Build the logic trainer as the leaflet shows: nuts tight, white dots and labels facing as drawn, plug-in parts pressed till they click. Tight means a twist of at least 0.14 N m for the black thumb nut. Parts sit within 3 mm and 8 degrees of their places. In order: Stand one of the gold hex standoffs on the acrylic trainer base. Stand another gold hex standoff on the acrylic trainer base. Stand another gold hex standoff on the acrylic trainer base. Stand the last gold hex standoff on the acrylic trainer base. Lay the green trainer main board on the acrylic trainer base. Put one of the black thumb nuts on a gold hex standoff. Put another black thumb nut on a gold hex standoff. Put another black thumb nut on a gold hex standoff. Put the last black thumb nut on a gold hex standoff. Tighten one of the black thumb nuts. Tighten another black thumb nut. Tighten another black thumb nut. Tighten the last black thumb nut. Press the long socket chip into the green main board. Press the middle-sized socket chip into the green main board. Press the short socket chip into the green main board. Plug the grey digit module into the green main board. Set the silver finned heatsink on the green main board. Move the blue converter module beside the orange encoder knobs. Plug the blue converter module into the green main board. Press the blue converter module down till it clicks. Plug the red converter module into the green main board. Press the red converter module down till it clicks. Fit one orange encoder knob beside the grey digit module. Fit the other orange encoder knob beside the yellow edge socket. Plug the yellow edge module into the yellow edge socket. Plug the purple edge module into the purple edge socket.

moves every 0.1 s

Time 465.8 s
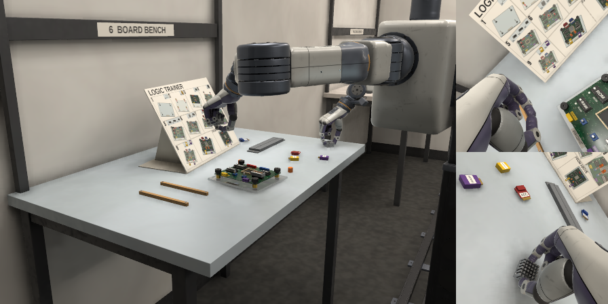C515 R600599657500600500402500483013t515528624i516568625m506544570r490540562l479540556e698521654 L495564546501600499575499434000t517460606i519449608m507456568r490459560l478460554e514511445

Rm500500497r500500497l500500498 Lt501499499
Ri501489497m500500497r500500497l500500498
R499498500
R499489500500499500500m500500497r500501497l500501498
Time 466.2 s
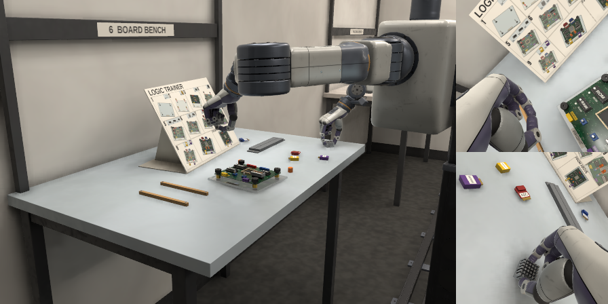C515 R599599657500600500402501483013t515528624i515568625m506544567r490540559l479540554e698521654 L495564546501600499575499434000t518461606i519449608m507456568r490459560l478460554e514511445

R498477498
R491467490500497500500m500500497l500501498
R482464479500494500500
R471471468500492500500m500501498r500501499e479500511
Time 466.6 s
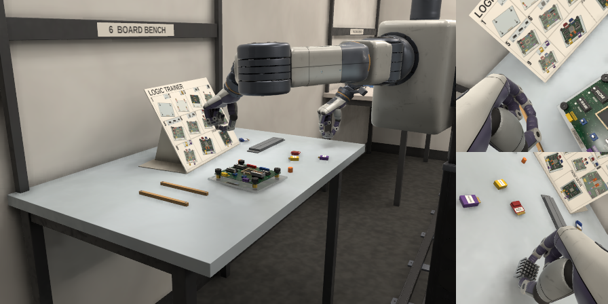C515 R596587653500600501402500478013t515528624i515568625m507544563r490541557l478542552e698520654 L495564546501600499575499434000t518461606i519449608m507456568r490459560l478460554e514511445

R464483461500492500500
R461492457499492500500
R461497456499491500500r499502499
R461499456500491500500
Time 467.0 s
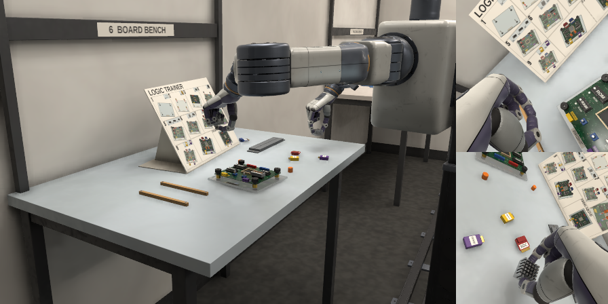C515 R581582636500600500406500467013t515528624i515568625m506545562r490542556l478542551e683523660 L495564546501600499575499434000t518461606i519449608m507456568r490459560l478460554e514512446

R461500455500491500500e447512510
R461500456500490500500e446510507
R460500456500490501500e445509504
R461500456500490501500
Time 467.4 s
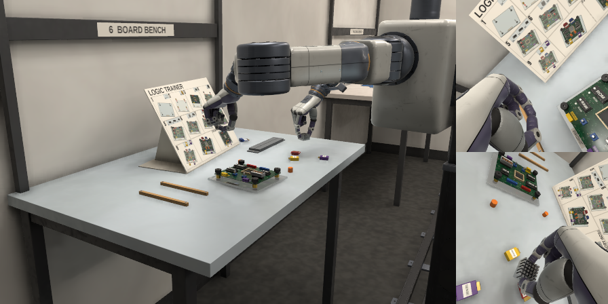C515 R565582618500600500411500454013t515528624i515568625m506545562r490543556l478542551e661528663 L495564546501600499575499434000t518461606i519449608m507456568r490459560l478460554e514511446

R462500456500491500500
R461499456500491500500
R460499456500490501500 Lt500497499
R461499457500490501500
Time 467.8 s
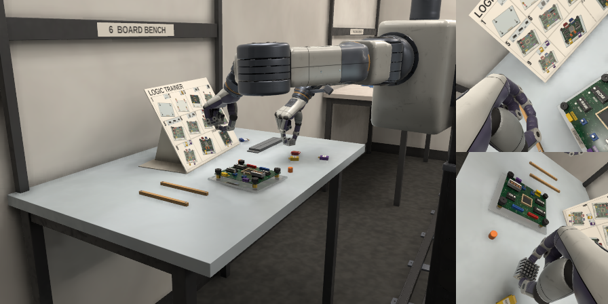C515 R549582599500600500418500442013t515528624i515568625m506545562r490543556l478542551e637532659 L495564546501600499575499434000t518461606i519449608m507456568r490459560l478460554e514511446

R461500456500491501500e445502480
R462500456500491500500 Lt501498499
R461500456500491500500
R461500456500491501500
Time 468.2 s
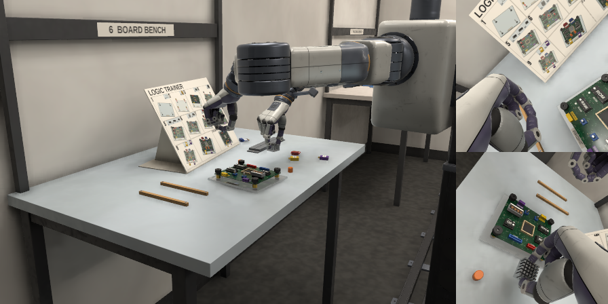C515 R534582581501600501427501432013t515528624i515568625m506545562r490543556l478542551e615533649 L495564546501600499575499434000t518460606i519449608m507456568r490459560l478460554e514511446

R461501456500492501500
R462505457500493501500 Lt500499499
R466509462500494501500e463503463
R476515472500495501500
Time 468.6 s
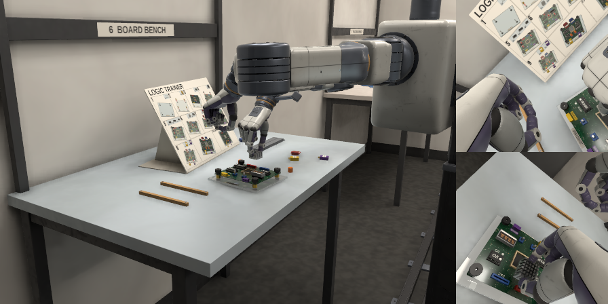C515 R519584564500600501434501425013t515528624i515568625m506545562r490543556l478542551e597535634 L495564546501600499575499434000t517461606i519449608m507456568r490459560l478460554e514511446

R486519485500497501500
R495515495
hold
hold
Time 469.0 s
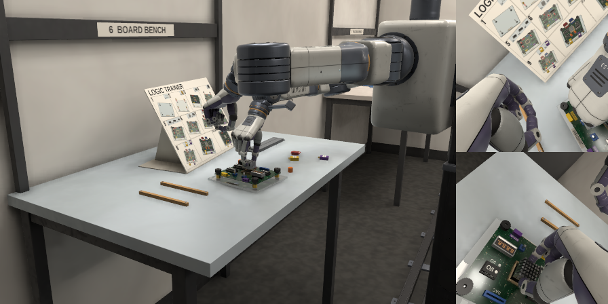C515 R515590560500600501436500423013t515528624i515568625m506545562r490543556l478542551e594537629 L495564546501600499575499434000t517461606i519449608m507456568r490459560l478460554e514511445

hold
hold
R500501500
R500503501500499500500
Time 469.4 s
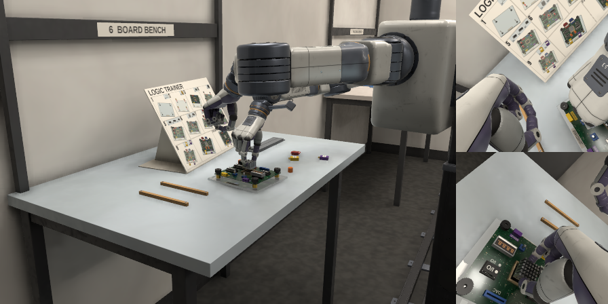C515 R515590560499600500436500423013t515528624i515568625m506545562r490543556l478542551e594537629 L495564546501600500575499434000t517461606i519449608m507456568r490459560l478460554e514511445

R500504501
R500505500
R500504500501500500500
R500504500 Lt500497499
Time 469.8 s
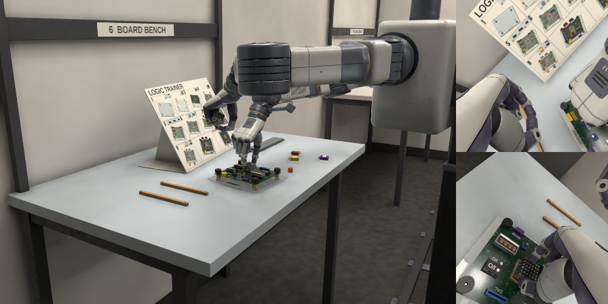C515 R515592560500600501437500422013t515528624i515568625m506545562r490543556l478542551e594538628 L495564546501600499575499434000t517461606i519449608m507456568r490459560l478460554e514511445

R500504500
R500504500
R500503501 Li501502498
Lt501499499
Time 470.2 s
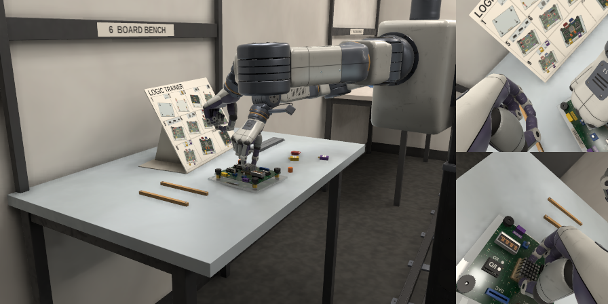C515 R515593560499600501437501422013t515528624i515568625m506545562r490543556l478542551e594539628 L495564546501600499575499434000t517460606i519449608m507456568r490459560l478460554e514511445

hold
Li500502499
hold
Rt500514496i502485496m500500501r500500501
Rt502524492i504476492 Lt500498500
R500501500t502531488i505469488
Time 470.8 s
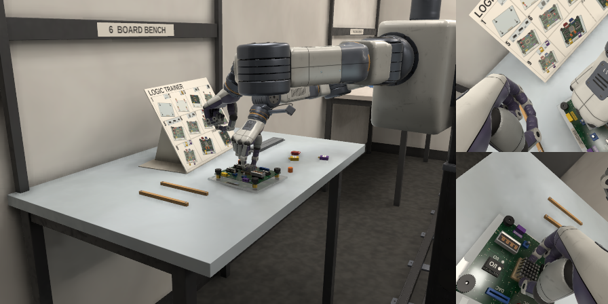C515 R515593560499600501437501422013t515529624i515568625m506545563r490543556l478542551e594539628 L495564546501600500575499434000t518461605i519449607m507456568r490459560l478460554e514511445

R500502500i505469487
R500504500t503530488r500500499
R501506499
R501508499m500500499 Li500501499
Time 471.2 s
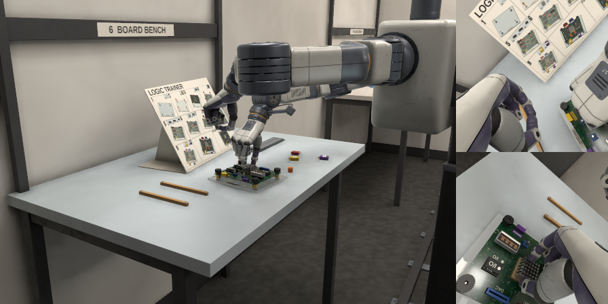C515 R515593560499600501437500423012t515529624i517567625m506545563r490543556l478542551e594539628 L495564546501600500575499434000t517461606i519449608m507456568r490459560l478460554e514511445

R501509500
R501511500
R501513500
R501514500
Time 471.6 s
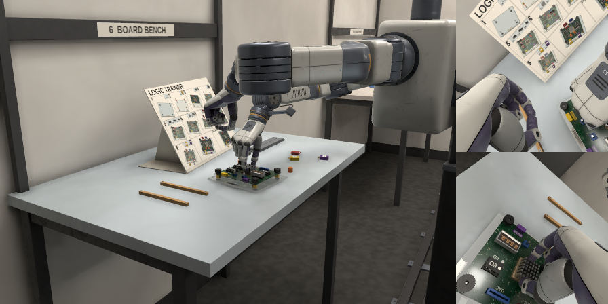C515 R515594560498600501437500423012t515529624i517567625m506545562r490543556l478542551e594540628 L495564546501600500575499434000t517460606i519449608m507456568r490459560l478460554e514511445

R499501500500500500500
R500501500500500499500
hold
hold
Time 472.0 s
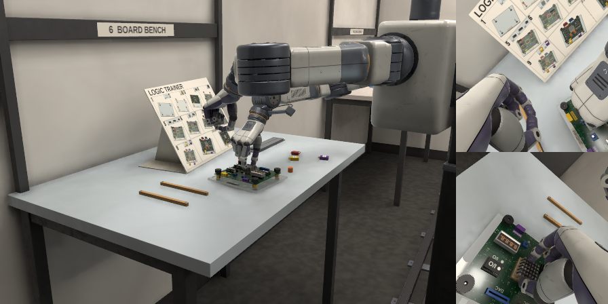C515 R515593560499600501437500423012t515529624i517567625m506545562r490543556l478542551e594540628 L495564546501600499575499434000t517460606i519449608m507456568r490459560l478460554e514512445

hold
hold
R500500500500500500500
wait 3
Ri503472489
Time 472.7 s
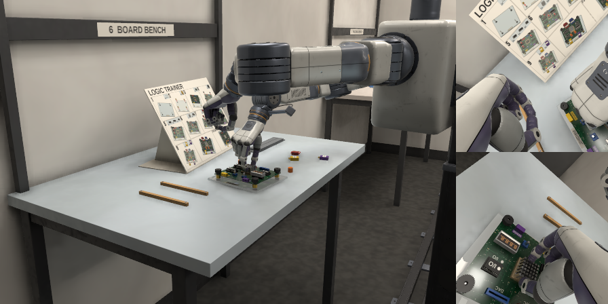C515 R515593560499600501436500423012t515529624i517567625m506545562r490543556l478542551e594539628 L495564546501600500575499434000t517460606i519449608m507456568r490459560l478460554e514511445

Rt501515496i501486496
Rt499500500i497500500
Rt498498500i496502500
Rt499496500i499504500
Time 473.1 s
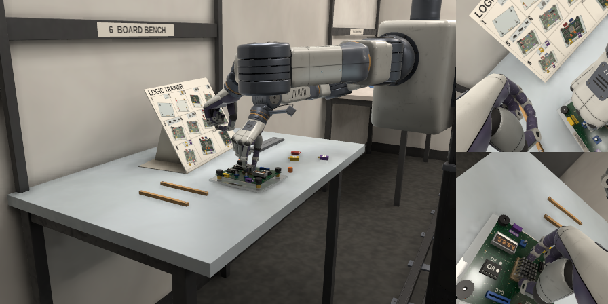C515 R515593560499600501436500423015t516527624i518569625m506545562r490543556l478542551e594539628 L495564545501600500575499434000t517460606i519449608m507456568r490459560l478460554e514511445

R498501501t499492500i498506500m500499503r500499502l500499502
Ri497507500m500499506r500499504l501498503
Rt500496500i497502500r500497505l501498505
Rm500500506r500499506
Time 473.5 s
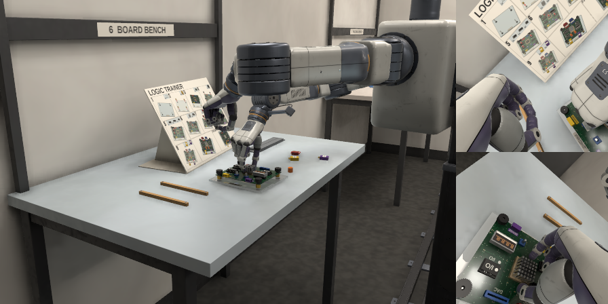C515 R514594560499600501437500423025t515519624i516575625m506544568r490541560l479540554e594540628 L495564546501600499575499434000t517460606i519449608m507456568r490459560l478460554e514511445

Rm500500506r500500504
Rr500501503l500500502
Rm500500503r500500502
Rl500500502
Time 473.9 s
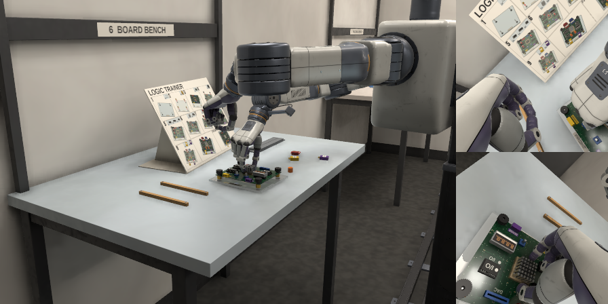C515 R514594560499600501437500423024t515519624i515574625m506544574r490541565l478539558e594540628 L495564546501600499575499434000t517460606i519449608m507456568r490459560l478460554e514511445

Rr500499501
R500497500r500499501l501500502
R501487500500499499500r500500501
R501476500
R501471499
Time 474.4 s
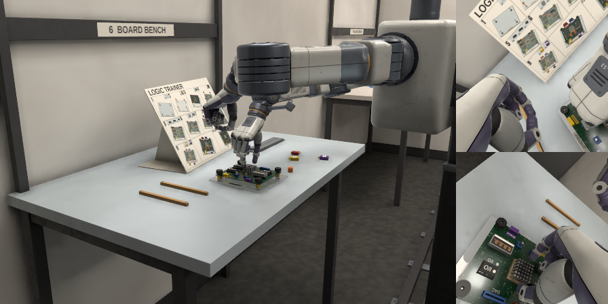C515 R515589560500600501437501422024t515519624i515574625m506544574r490540566l479539560e594537629 L495564546501600499575499434000t517460606i519449608m507456568r490459560l478460554e514511445

R501474499
R500485500
hold
hold
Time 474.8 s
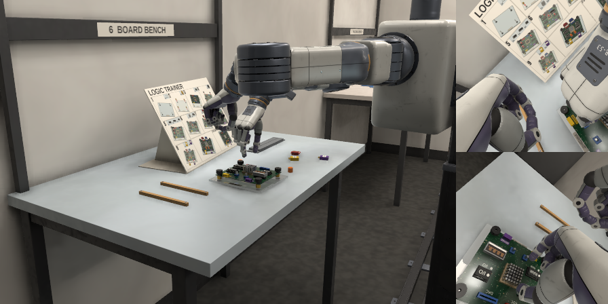C515 R515582560500600501437501422024t515519624i515574625m506544574r490540566l479539560e593534629 L495564546501600500575499434000t517460606i519449608m507456568r490459560l478460554e514511445

hold
hold
Rt500496501i500505501
Rt499486502i499516502
Rt500477501i500526500
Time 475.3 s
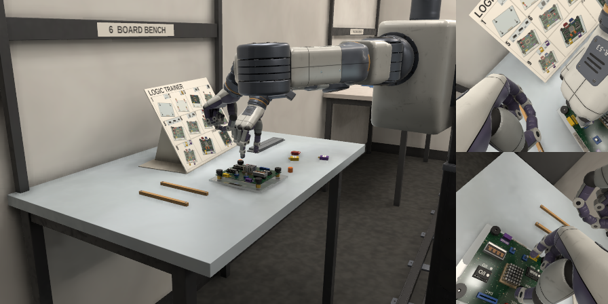C515 R515582560500600501437501422039t515510626i515586627m506544574r490540566l479539560e593534629 L495564546501600499575499434000t517460606i519449608m507456568r490459560l478460554e514511445

Rt500474498i500524497
Ri501515497
hold
hold
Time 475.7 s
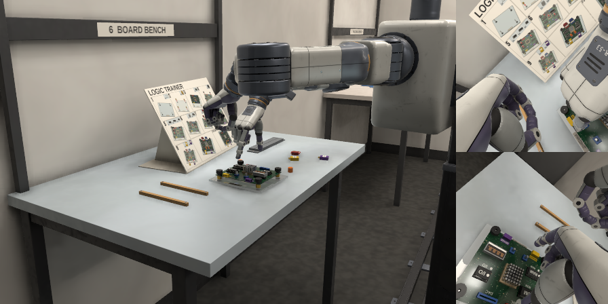C515 R515582560500600501437501422070t515489623i515605624m506544574r490540566l479539560e593534629 L495564546501600499575499434000t517460606i519449608m507456568r490459560l478460554e514511445

hold
Rt500499500
hold
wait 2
R500500510500501500500t500511502i499484501
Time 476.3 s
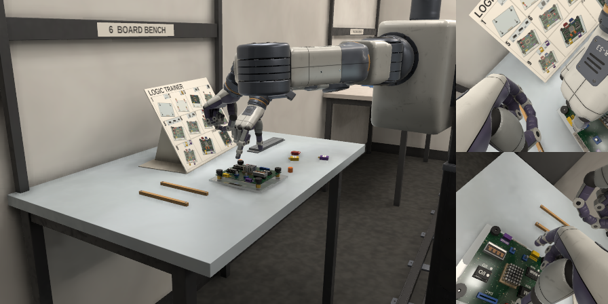C515 R515582560500600501437501422071t515488623i515605624m506544574r490540566l479539560e593534629 L495564546501600500575499434000t517460606i519449608m507456568r490459560l478460554e514511445

R500500522500504500500t500514501i499482497
R501500534500510500500t500514501i500485494
R501500540500515500500i501487483e518494522
R501501543500518500500i501489487
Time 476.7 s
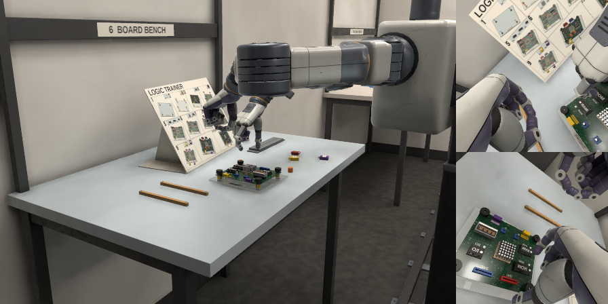C515 R515582574500600501426501433042t515504626i515580612m506544574r490540566l479539560e598533636 L495564546501600500575499434000t517460606i519449608m507456568r490459560l478460554e514512445

R500501542500519500500t500500497i501491491
R500501539500520501500t501505493i501497498
R500500538500520501500t501511485i500497499
R501500538500520500500t500511484
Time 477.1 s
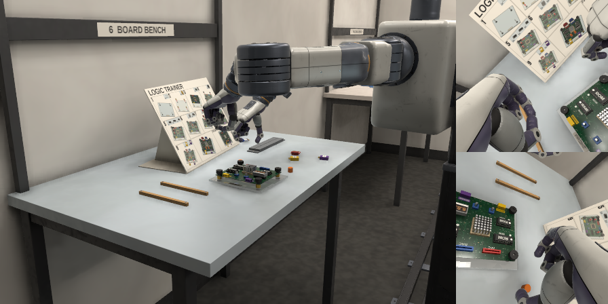C515 R515582590499600501410500456030t516513614i516574607m506544574r490540566l479539560e606532643 L495564546501600500575499434000t517460606i519449608m507456568r490459560l478460554e514512445

R501500537500520500500t500509488i500499500
R500501536500520500500t499498502i500498499
R500501535500520500500t500505501i501493498m500500498r500500498l500500498
R500501534500519500500t500502498i500498500m499500500r500500499l500500499
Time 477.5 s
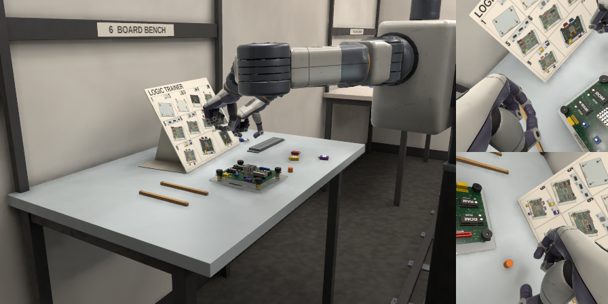C515 R515582605499600500401500483023t516518610i517569606m506544573r490540565l479539559e612532647 L495564546501600500575499434000t517460606i519449608m507456568r490459560l478460554e514512445

R501500534500520501500t501510494i501495499m500500498r500500498l500500498
R501501534500520501500t501512494i501492497m500500497r500500497l500500497
R501501534500520500500t500499499i499504501m500500501r500500501l500500501e507497505
R500501534500519500500
